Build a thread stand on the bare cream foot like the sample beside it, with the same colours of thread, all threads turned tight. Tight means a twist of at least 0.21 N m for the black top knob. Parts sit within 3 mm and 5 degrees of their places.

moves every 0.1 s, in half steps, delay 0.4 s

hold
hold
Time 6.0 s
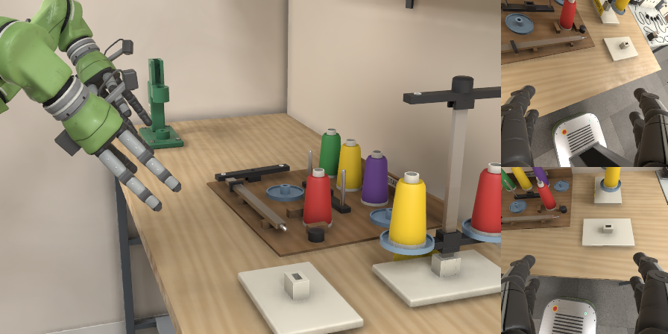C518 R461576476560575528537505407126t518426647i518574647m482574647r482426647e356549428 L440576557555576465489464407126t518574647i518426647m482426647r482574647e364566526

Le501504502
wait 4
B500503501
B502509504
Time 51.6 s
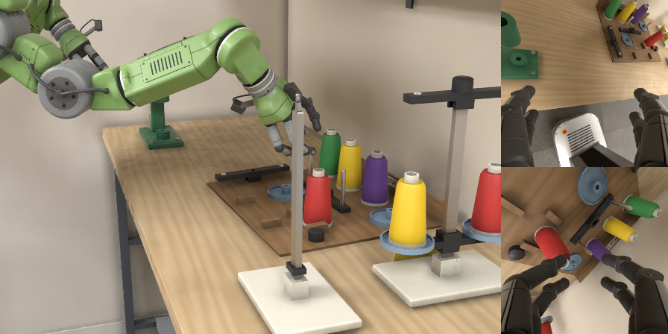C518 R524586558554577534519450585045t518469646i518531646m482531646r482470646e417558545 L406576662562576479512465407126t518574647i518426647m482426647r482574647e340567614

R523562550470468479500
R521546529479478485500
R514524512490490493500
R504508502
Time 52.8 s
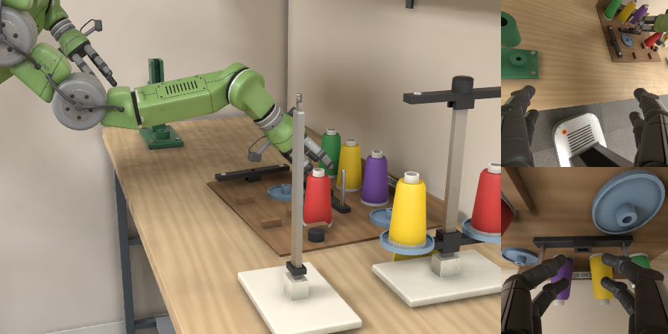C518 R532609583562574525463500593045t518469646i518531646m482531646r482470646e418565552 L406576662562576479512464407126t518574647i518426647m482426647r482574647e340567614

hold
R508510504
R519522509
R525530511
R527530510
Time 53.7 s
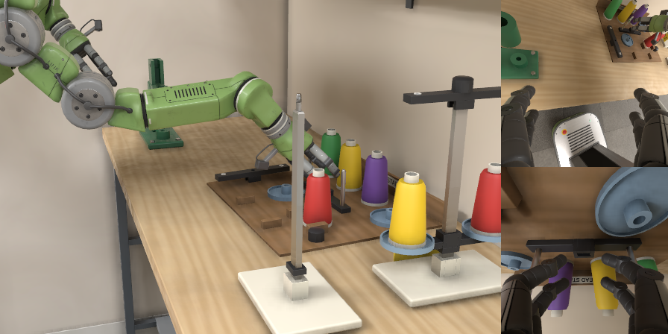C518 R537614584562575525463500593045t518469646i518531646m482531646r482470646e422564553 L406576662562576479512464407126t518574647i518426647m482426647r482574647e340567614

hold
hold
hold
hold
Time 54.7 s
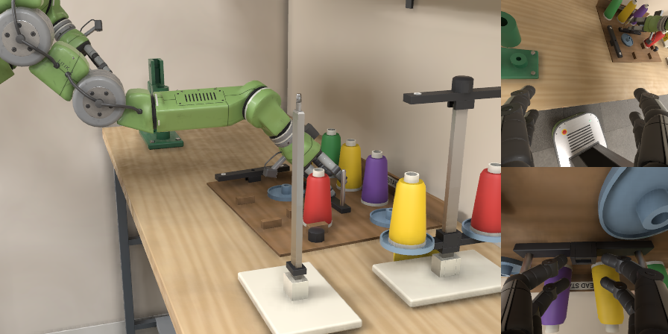C518 R541618586562574525463500593042t518472646i518529646m482529646r482472646e427564554 L406576662562576479512464407126t518574647i518426647m482426647r482574647e340567614

Rt500511495i500482493m500487494r500512495
Rt500513495i500481493m500486494r500514495
R497484500t500515495i500480493m500488495r500512496
R494460499m500494498
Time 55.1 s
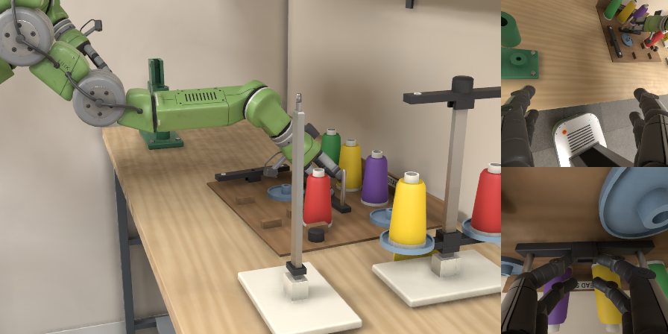C518 R541618586562574525463500593030t518478647i518524647m482518646r482481646e427564554 L406576662562576479512464407126t518574647i518426647m482426647r482574647e340567614

R497430490500500497500t500514495i500481494m500498500r500503499
R497412472t500512496i500483495m500500501r500500501
R496406454t500513495i500481494m500498499r500502499
R496408439t500515495i500479493m500496498r500505498
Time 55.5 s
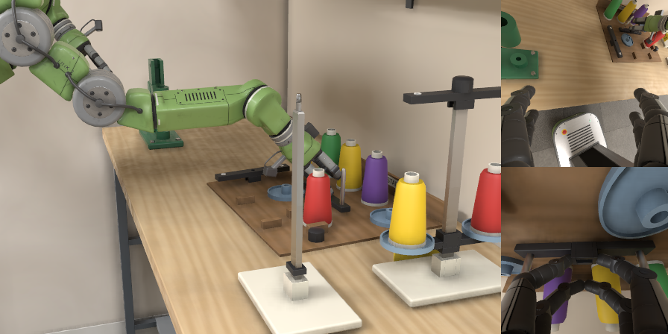C518 R540616586562575525463500593028t518479646i518522646m482506641r482493641e427564554 L406576662562576479512464407126t518574647i518426647m482426647r482574647e340567614

R496410429m500495498
R495412425500502500500
R493418421
R492418417
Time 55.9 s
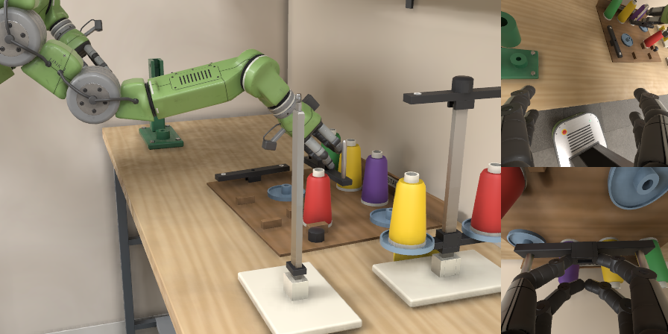C518 R540599579563574525463500593028t518479646i518523646m482507641r482493642e425562552 L406576662562576479512464407126t518574647i518426647m482426647r482574647e340566614

R488424415
R484426413500502500500
R480430411
R477430410500502500500
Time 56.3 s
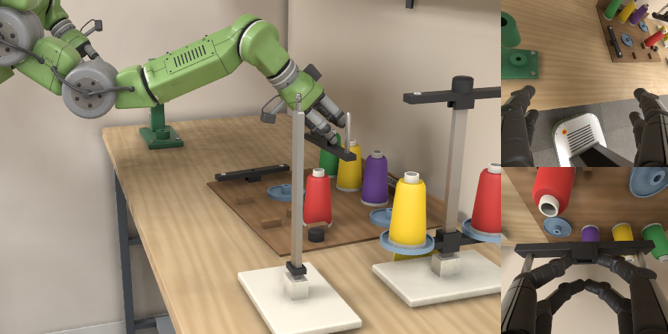C518 R539581563563574524464500593028t518479646i518523646m482506641r482493642e425558548 L406576662562576479512464407126t518574647i518426647m482426647r482574647e340566614

R474432410500502500500
R473432411
R472430414498502501500
R472428417498504501500
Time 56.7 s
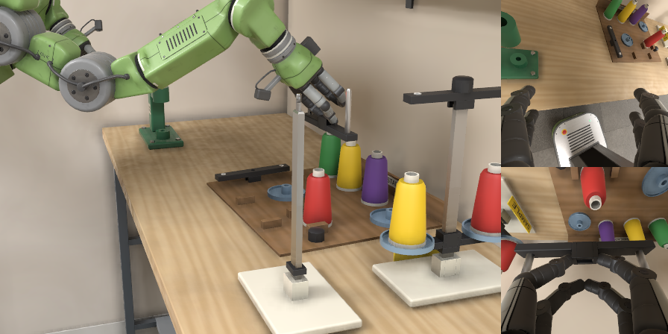C518 R536567544563574524465500594028t518479646i518523646m482506641r482493642e427554542 L406576662562576479512464407126t518574647i518426647m482426647r482574647e340566614

R473424418
R474422420500502500500
R476426419500502500500
R475430414
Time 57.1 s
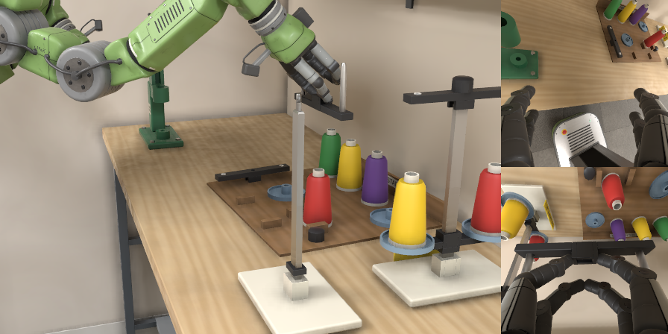C518 R530552526563574523466500594028t518479646i518523646m482506641r482493642e429548536 L406576662562576479512465407126t518574647i518426647m482426647r482574647e340567614

R473440408500502500500
R471454405
R470472401500502500500
R469492399
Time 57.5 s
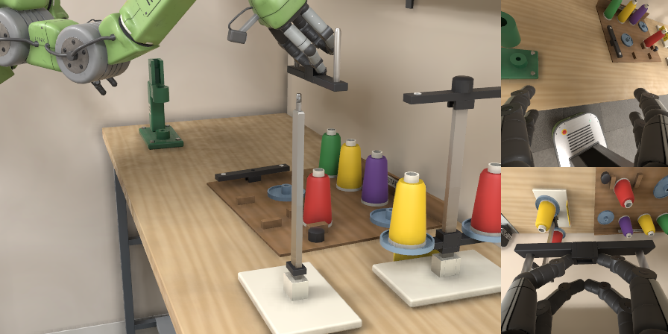C518 R525537508564574522468500595028t518479646i518523646m482506641r482493642e432538527 L406576662562576479512464407126t518574647i518426647m482426647r482574647e340567614

R474512415
R480528445497502500500
R488528474
R494514492
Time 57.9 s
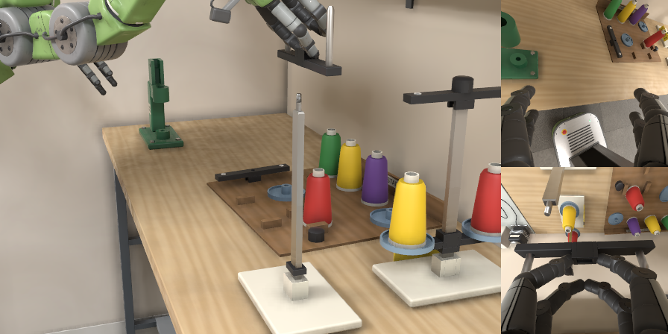C518 R520529487564574522469499595028t518479646i518523646m482506641r482493642e433529516 L406576662562576479512464407126t518574647i518426647m482426647r482574647e340567614

R498502501500502500500
hold
hold
hold
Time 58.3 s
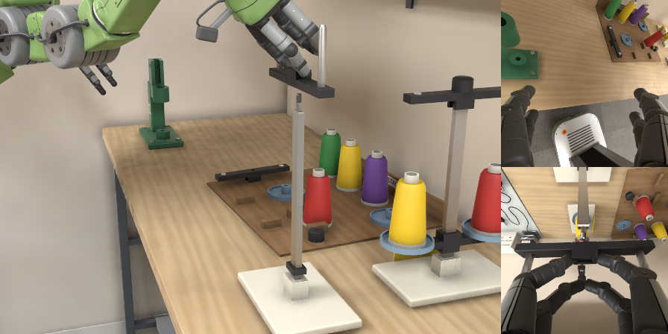C518 R517535476564574521469500595028t518479646i518523646m482506641r482493642e432529510 L406576662562576479512465407126t518574647i518426647m482426647r482574647e340567614

hold
R495496504
hold
hold
hold
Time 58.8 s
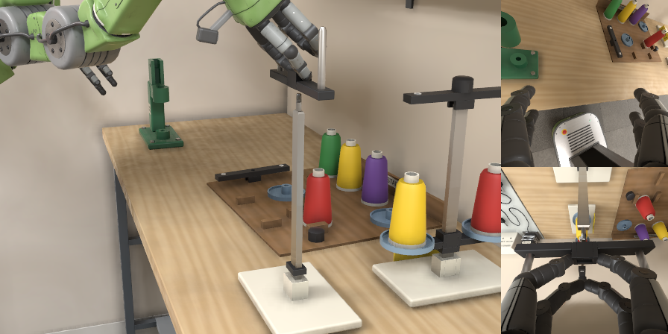C518 R517535476564574520470500595028t518479646i518523646m482506641r482493642e432530510 L406576662562576479512465407126t518574647i518426647m482426647r482574647e340567614

hold
hold
R497502500502500499500
R496504498
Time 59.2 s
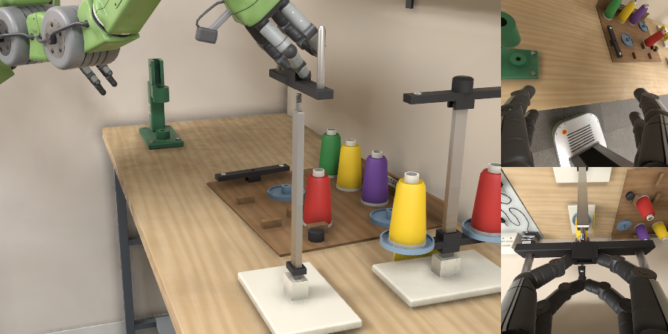C518 R517535476564574520470500595028t518479646i518523646m482506641r482493642e432530510 L406576662562576479512465407126t518574647i518426647m482426647r482574647e340567614

R497506500500500497500
R498508501
R497508502
R496506501
R496508501
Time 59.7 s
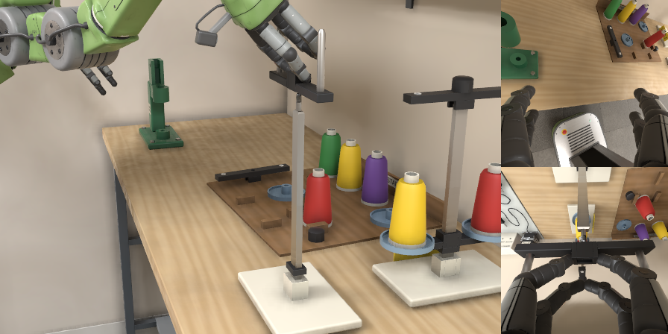C518 R517535476564574521470499595028t518479646i518523646m482506641r482493642e431530510 L406576662562576479512465407126t518574647i518426647m482426647r482574647e340567614

R498508501
R498508501
R497508502
R497508502
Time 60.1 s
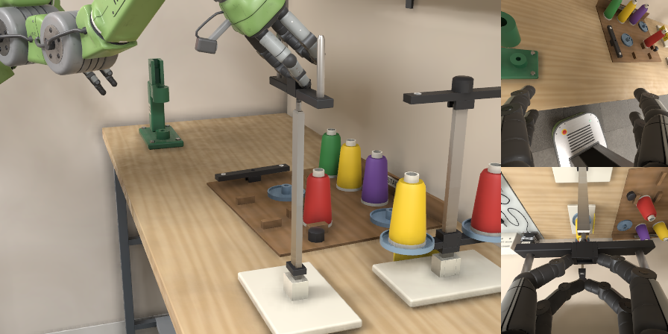C518 R517538476565573521470500595028t518479646i518523646m482506641r482493642e431532510 L406576662562576479512465407126t518574647i518426647m482426647r482574647e340567614

R497506502
R498506501
R497508500
R497508500
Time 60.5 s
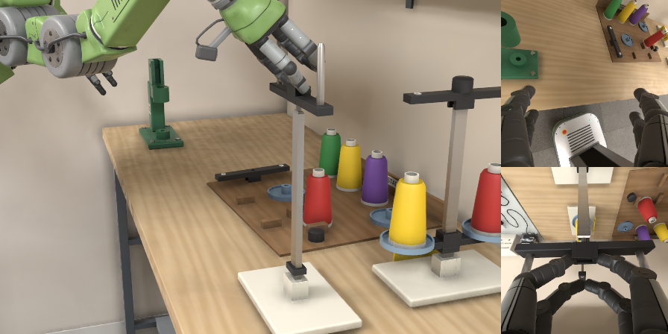C518 R517540476565573521470500595028t518479646i518523646m482506641r482493642e430533511 L406576662562576479512465407126t518574647i518426647m482426647r482574647e340567614

R496508501
R497506502
R497506502
hold
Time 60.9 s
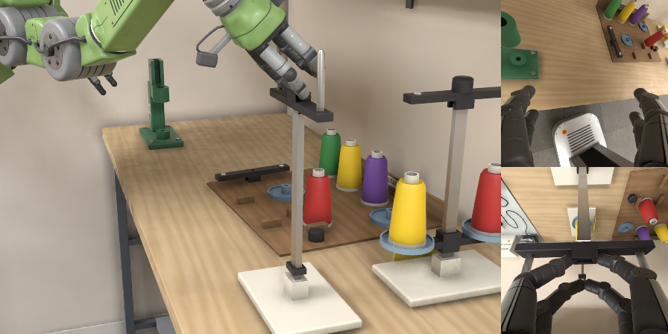C518 R517542476565573521470500595028t518479646i518523646m482506641r482493642e430535511 L406576662562576479512465407126t518574647i518426647m482426647r482574647e340567614

R498500501
hold
hold
R500510503500500503500
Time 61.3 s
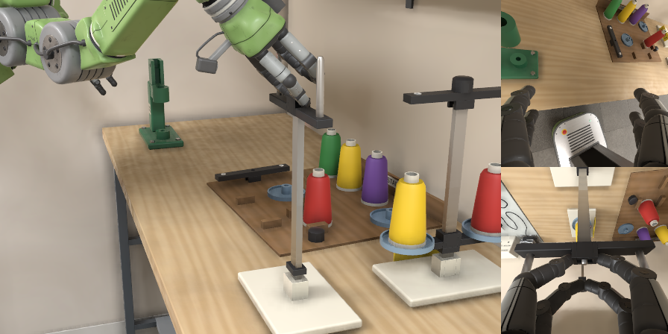C518 R517544476565573521470500595028t518479646i518523646m482506641r482493642e430536512 L406576662562576479512465407126t518574647i518426647m482426647r482574647e340567614

R502526503
R502548503
R497566502
R494576502
R494580499
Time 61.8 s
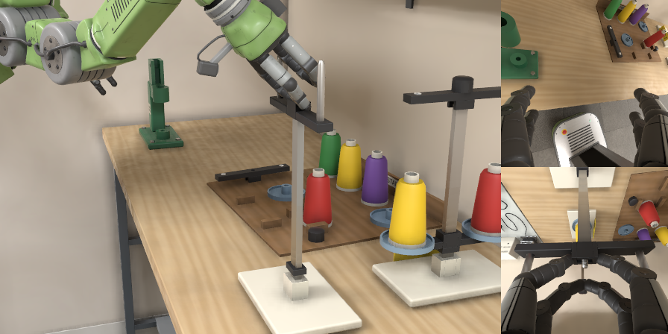C518 R517546476564574521470500595028t518479646i518523646m482506641r482493642e430536512 L406576662562576479512465407126t518574647i518426647m482426647r482574647e340567614

R494580499
R493580500
R493580500499502498500
R496582501
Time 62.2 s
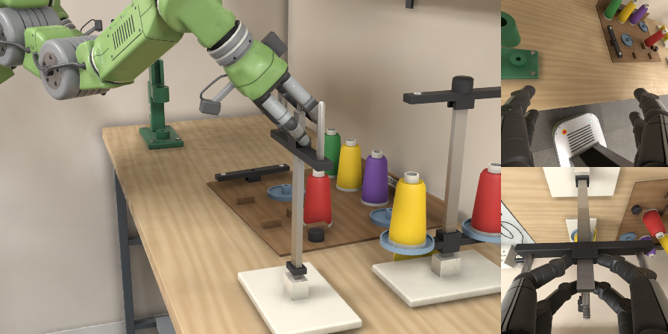C518 R517561476564574521470499595028t518479646i518523646m482506641r482493642e428543514 L406576662562576479512465407126t518574647i518426647m482426647r482574647e340567614

R496582501
R496580501
R496576501
R496572501500502497500
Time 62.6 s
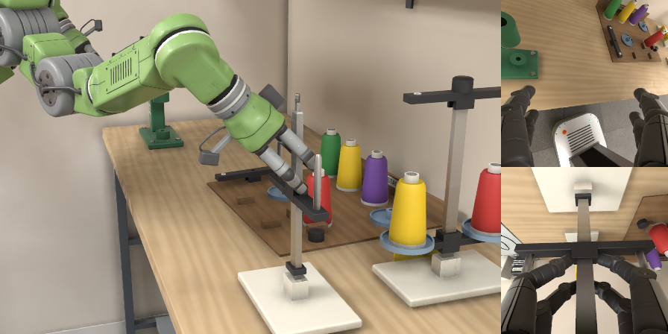C518 R517578476564574520470500595028t518479646i518523646m482506641r482493642e425550517 L406576662562576479512465407126t518574647i518426647m482426647r482574647e340567614

R497554502
R497536502
R497516500
R497504500
